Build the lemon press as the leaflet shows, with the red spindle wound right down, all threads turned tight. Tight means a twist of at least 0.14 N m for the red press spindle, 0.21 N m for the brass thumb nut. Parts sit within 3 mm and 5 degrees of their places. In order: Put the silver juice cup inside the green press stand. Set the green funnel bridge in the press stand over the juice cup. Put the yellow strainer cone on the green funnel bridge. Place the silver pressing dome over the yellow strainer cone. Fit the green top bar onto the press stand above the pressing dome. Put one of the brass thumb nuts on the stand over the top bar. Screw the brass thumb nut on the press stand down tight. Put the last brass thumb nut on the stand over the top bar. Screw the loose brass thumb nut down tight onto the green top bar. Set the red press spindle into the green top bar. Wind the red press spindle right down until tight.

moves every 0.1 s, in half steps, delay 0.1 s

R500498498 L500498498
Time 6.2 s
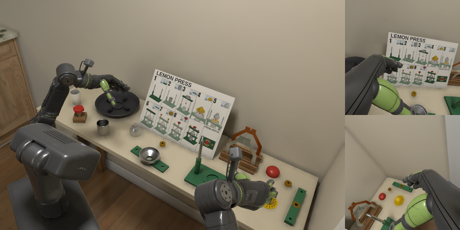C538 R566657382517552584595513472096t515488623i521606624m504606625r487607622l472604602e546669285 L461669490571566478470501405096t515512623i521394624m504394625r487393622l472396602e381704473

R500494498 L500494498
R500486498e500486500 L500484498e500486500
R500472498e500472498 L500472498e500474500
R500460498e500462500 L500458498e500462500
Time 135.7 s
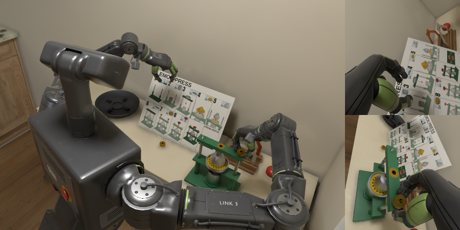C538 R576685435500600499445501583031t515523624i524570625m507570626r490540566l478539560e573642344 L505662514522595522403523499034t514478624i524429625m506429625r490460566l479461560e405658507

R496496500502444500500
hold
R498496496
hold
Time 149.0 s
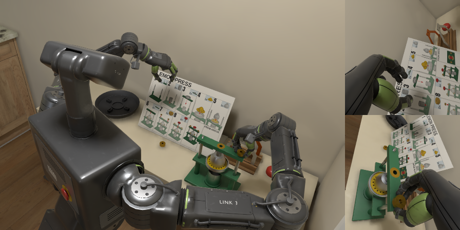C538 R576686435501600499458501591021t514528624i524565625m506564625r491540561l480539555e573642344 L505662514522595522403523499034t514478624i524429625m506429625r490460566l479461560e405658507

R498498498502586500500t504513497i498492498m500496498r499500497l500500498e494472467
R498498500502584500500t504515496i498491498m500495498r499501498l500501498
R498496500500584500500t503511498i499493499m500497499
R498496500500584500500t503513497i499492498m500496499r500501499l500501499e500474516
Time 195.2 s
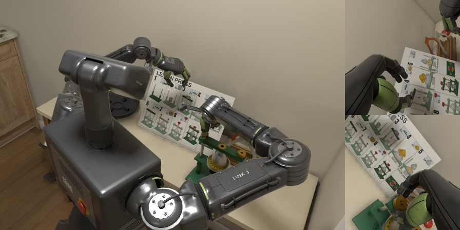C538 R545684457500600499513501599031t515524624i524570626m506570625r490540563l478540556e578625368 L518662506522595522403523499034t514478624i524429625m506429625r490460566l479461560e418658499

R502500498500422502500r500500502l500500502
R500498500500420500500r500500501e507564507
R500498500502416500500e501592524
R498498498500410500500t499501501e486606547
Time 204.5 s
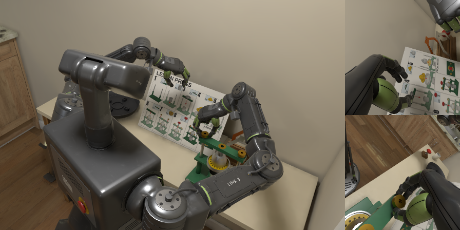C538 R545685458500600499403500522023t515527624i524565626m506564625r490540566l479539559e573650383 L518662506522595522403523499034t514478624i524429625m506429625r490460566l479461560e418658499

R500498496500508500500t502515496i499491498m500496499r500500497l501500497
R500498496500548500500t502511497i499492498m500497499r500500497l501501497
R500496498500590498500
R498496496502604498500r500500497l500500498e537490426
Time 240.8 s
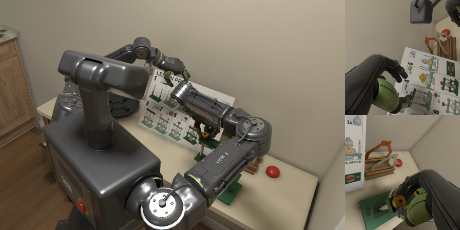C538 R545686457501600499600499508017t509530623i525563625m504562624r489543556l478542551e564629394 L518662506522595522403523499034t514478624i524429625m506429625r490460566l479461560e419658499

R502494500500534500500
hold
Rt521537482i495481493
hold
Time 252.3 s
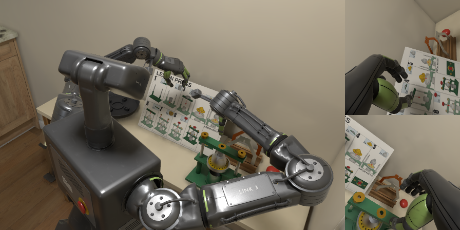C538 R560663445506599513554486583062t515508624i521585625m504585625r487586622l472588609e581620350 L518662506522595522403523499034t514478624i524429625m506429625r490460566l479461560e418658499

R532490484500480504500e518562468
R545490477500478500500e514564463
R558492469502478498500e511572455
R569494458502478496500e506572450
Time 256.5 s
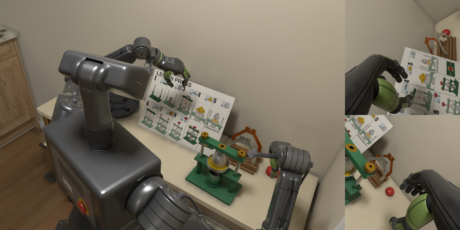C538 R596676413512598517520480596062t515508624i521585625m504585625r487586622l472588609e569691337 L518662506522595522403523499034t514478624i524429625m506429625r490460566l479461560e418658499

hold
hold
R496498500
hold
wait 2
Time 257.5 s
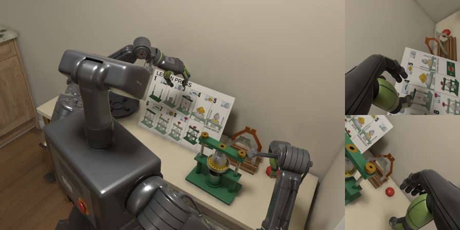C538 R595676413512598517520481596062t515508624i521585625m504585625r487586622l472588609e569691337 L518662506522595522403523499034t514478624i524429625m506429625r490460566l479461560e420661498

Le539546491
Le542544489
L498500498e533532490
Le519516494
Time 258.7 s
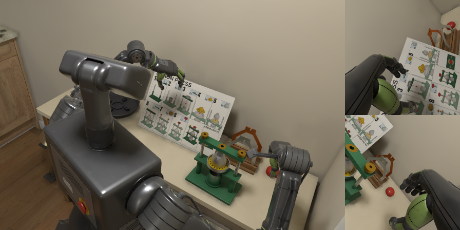C538 R595676413512598517520481596062t515508624i521585625m504585625r487586622l472588609e569691337 L510666508518596522404522484061t515491624i524415625m506415625r490460566l479461560e423674495

L423534523495462495500
L425534523497464496500
L427532523497464496500
L428532528497464496500e434508462
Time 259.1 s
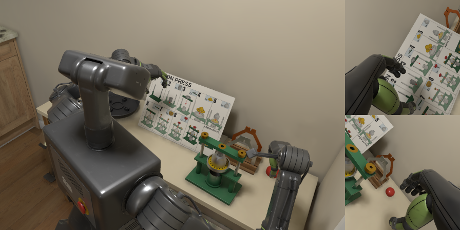C538 R595676413512598517520481596062t515508624i521585625m504585625r487586622l472588609e569691337 L493673513516596524412524458062t515492624i524415625m506415625r490460566l479461560e404675489

L428532534497464496500e446520459
L427534536497464496500
L428534534498464498500
L426532531498462498500
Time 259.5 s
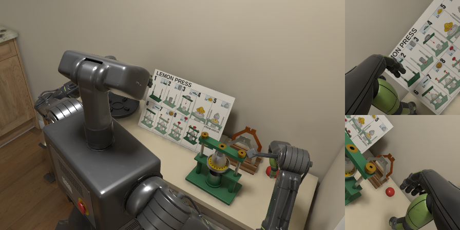C538 R595676413512598517520481596062t515508624i521585625m504585625r487586622l472588609e570691337 L478680521513596525428526436062t515492624i524415625m506415625r490460566l479461560e391679480

L424534529498462498500
L424534525498462498500
L425534523498464498500
L423534519498464496500
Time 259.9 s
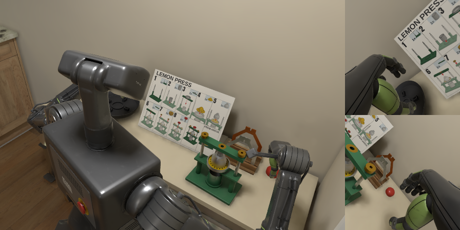C538 R595676413512598517520481596062t515508624i521585625m504585625r487586622l472588609e570691337 L462687528509596527449527419062t515492624i524415625m506415625r490460566l479461560e387687470

L421534517500462496500
L424532515500462496500
L426532513500464496500
L426532509500464496500
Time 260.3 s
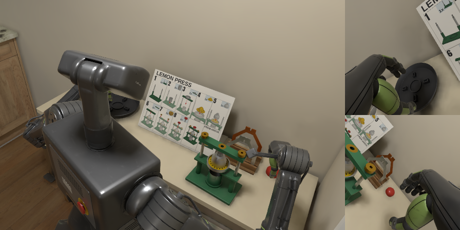C538 R595676413512598517520481596062t515508624i521585625m504585625r487586622l472588609e570691337 L446695532505596528474528408062t515492624i524415625m506415625r490460566l479461560e385696459

L425532507500462496500
L425532503498462498500
L429532502496464498500
L431530504494464497500
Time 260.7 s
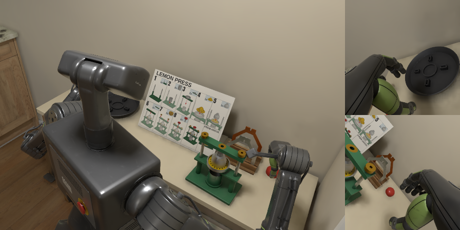C538 R595676413512598517520481596062t515508624i521585625m504585625r487586622l472588609e570691337 L430702534500596528500528404062t515492624i524415625m506415625r490460566l479461560e385701449

L431530508492464497500e503506488
L432528514489464495500e502502500
L433528518487466494500
L437528519485468494500
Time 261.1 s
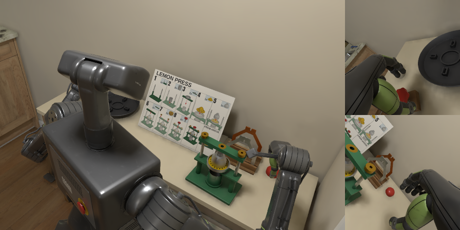C538 R595676413512598517520481596062t515508624i521585625m504585625r487586622l472588609e570691337 L415709536497598521527521406062t515492624i524415625m506415625r490460566l479461560e386703446

L442528517481470494500
L450528516479472493500
L458528513481476494500
L471528509486482496500
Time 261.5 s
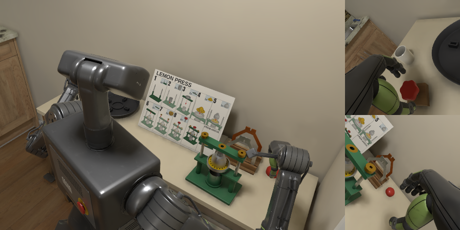C538 R595676413512598517520481596062t515508624i521585625m504585625r487586622l472588609e570691337 L403716540499600506547506412062t515492624i524415625m506415625r490460566l479461560e388703451

L481524504492488497500
L492512499
L498502498500498500500
hold
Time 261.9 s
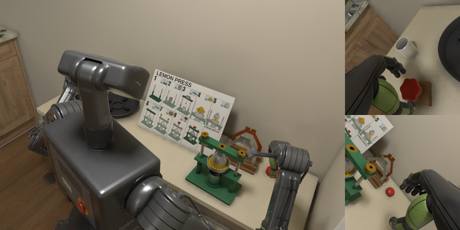C538 R595676413512598517520481596062t515508624i521585625m504585625r487586622l472588609e570691337 L400720541501600500554500416062t515492624i524415625m506415625r490460566l479461560e389702454

hold
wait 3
L502496496
hold
hold
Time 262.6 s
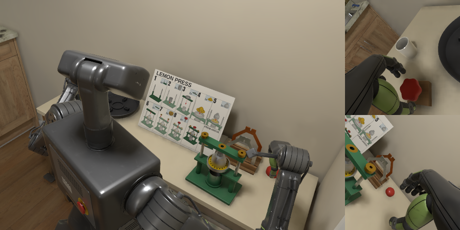C538 R595676413512598517520481596062t515508624i521585625m504585625r487586622l472588609e570691337 L400720541500600500554500416062t515492624i524415625m506415625r490460566l479461560e389702454

hold
L498510498t500499500i500501500m500501500
L498524498
L498528498500502500500
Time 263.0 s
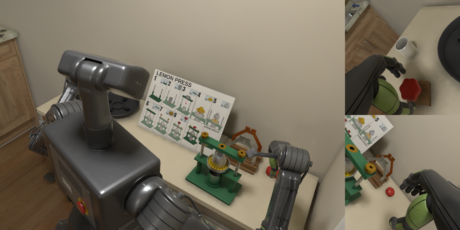C538 R595676413512598517520481596062t515508624i521585625m504585625r487586622l472588609e570691337 L400721541500600500554500416062t515492624i524415625m506415625r490460566l479461560e390703454

L498522498
L498510498
hold
hold
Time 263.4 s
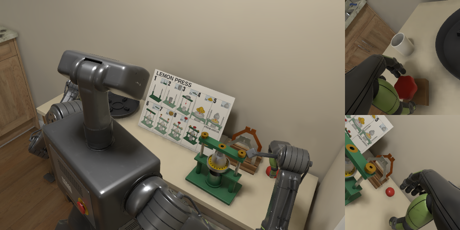C538 R595676413512598517520481596062t515508624i521585625m504585625r487586622l472588609e570691337 L400726541500600500553500415060t515491624i524416625m506416625r490460566l479461560e390704452

Lt500494500i500505500m500505500
hold
Li500505500m500505500
Lt500496500i500505500m500505500
Lt499496500i500505500m500505500
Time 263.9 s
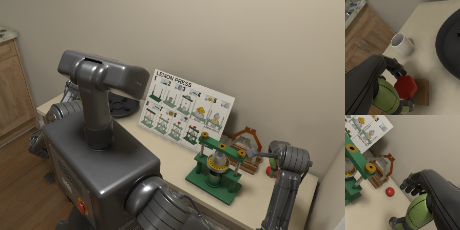C538 R595676413512598517520481596062t515508624i521585625m504585625r487586622l472588609e570691337 L400726541500600500553500415051t516486624i524420625m506420625r490460566l479461560e390704452

Lt499501500i500505500m501500500
Lt500494500i500502500m500502500l500500499
Lt501486498i499504499m500505498r500500498l501500498
Lt502479497i499507499m500509498r500500497l501500497
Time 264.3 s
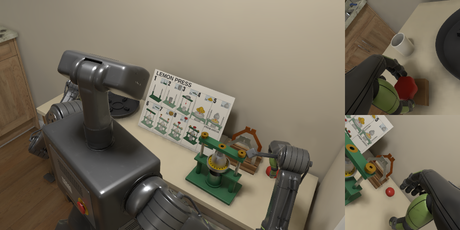C538 R595676413512598517520481596062t515508624i521585625m504585625r487586622l472588609e570691337 L400726541500600500553500415049t515487624i524423625m506422625r490460566l478461559e390704452

Li499508499
Lt502481497i499510499m500510498r500500497l501500497
Lt501481497r500500497
Ll501499498
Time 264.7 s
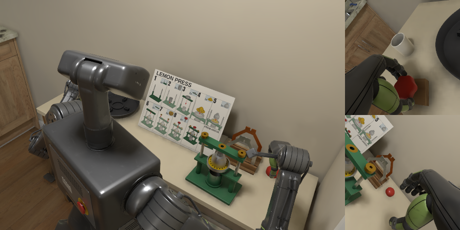C538 R595676413512598517520481596062t515508624i521585625m504585625r487586622l472588609e570691337 L400726541500600500553500415046t515484624i524423625m506423625r491460562l479461556e390704452

L500494498r500500497l500500498
L498474498
L500450498r499499497l500500498
L508428497504502500500e487480523
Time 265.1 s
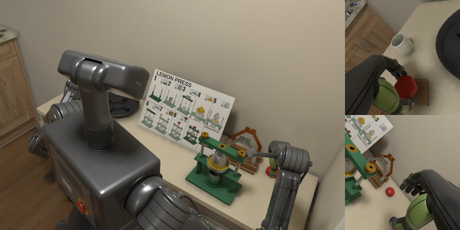C538 R595676413512598517520481596062t515508624i521585625m504585625r487586622l472588609e570691337 L400724541500600500553500415046t515484624i524423626m506423625r491460559l479461554e390704452

L517414494506504499500e489478525
L528410487508506499500r500499499l500499499e495482524
L538412482512506497500e501486522
L551422480513506495500
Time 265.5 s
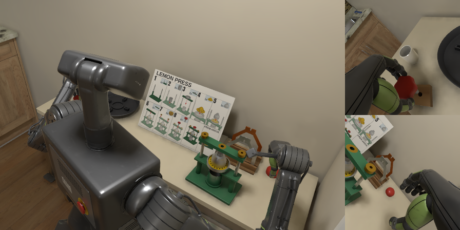C538 R595676413512598517520481596062t515508624i521585625m504585625r487586622l472588609e570691337 L403708541501600504551503414046t515484624i524423626m506423625r490459557l479460552e388700457

L561430479511504495500r500498499l500499499
L573442480509504493500
L580454487507504491500
L587464496505504489500
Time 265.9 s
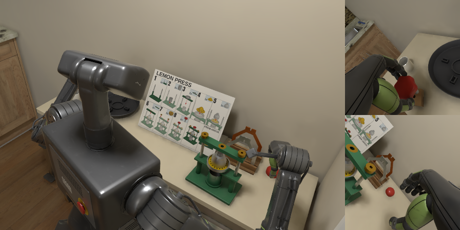C538 R595676413512598517520481596062t515508624i521585625m504585625r487586622l472588609e570691337 L416694537505599513548509413046t515484624i524423626m506423625r490458556l478459551e391698463

L588472504506504487500
L590480505504502486500
L591482501503500488500
L591484493501500488500e542488535
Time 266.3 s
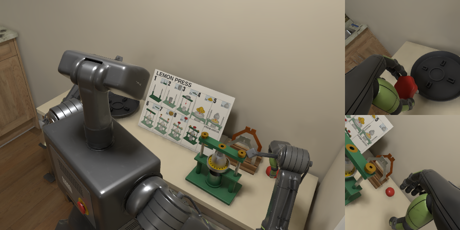C538 R595676413512598517520481596062t515508624i521585625m504585625r487586622l472588609e570691337 L435688537514598516547508412046t515484624i524423626m506423625r490457556l478459551e399696472

L592484487501502488500e520470537
L591484481501502488500e495446544
L588486474499500488500e488432549
L586488468499500488500e496424550
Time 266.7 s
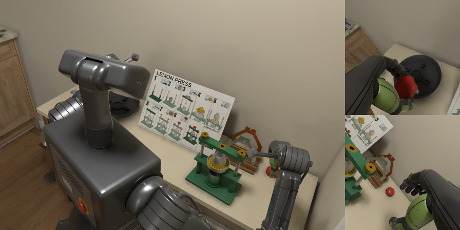C538 R595676413512598517520481596062t515508624i521585625m504585625r487586622l472588609e569691337 L456685535521596517547505412046t515484624i524423626m506423625r490457556l478459551e404689480

L587488464499500490500e508424547
L584488458499498492500e521422547
L582486453497498492500e531420546
L576488451497498492500e537422541
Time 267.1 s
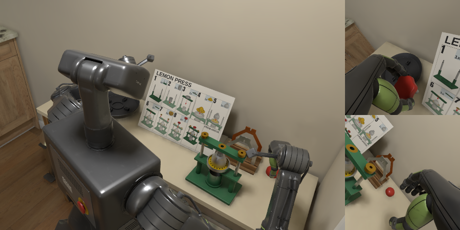C538 R595676413512598517520481596062t515508624i521585625m504585625r487586622l472588609e569691337 L474683528527595517548502413046t515484624i524423626m506423625r490457556l478459551e406673491

L573486448497498492500e544424535
L569484442497498494500e555424531
L568484436495498495500e565420526
L565484431494498497500e568422520
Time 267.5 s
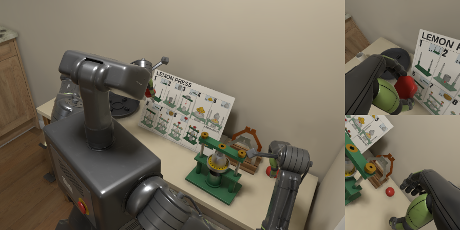C538 R595676413512598517520481596062t515508624i521585625m504585625r487586622l472588609e570691337 L490681517531594516550498414046t515484624i524423626m506423625r490457556l478459551e416657499

L559482426494498497500e573424513
L554478422496498498500e574426505
L548478419496498500500e577426497
L544478419494498501500e580434489
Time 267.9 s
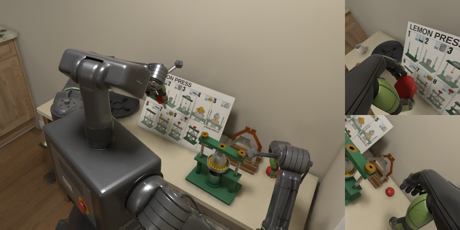C538 R595676413512598517520481596062t515508624i521585625m504585625r487586622l472588609e569690337 L503678502532594514552494415046t515484624i524423626m506423625r490457556l478459551e431640501

L544474419494498501500e581440483
L550474421494498501500e584434474
L557476428494500503500e583426464
L564474433493502505500e582422451
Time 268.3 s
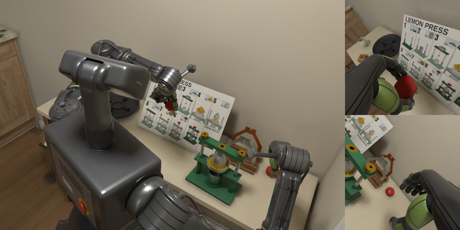C538 R595676413512598517520481596062t515508624i521585625m504585625r487586622l472588609e570691337 L513674485531594511554492416046t515484624i524423626m506423625r490457556l478459551e448626498

L568474436495502505500e580422441
L570476438495504505500e577424431
L570474438495506505500e572430424
L568474440497506508500e570446422
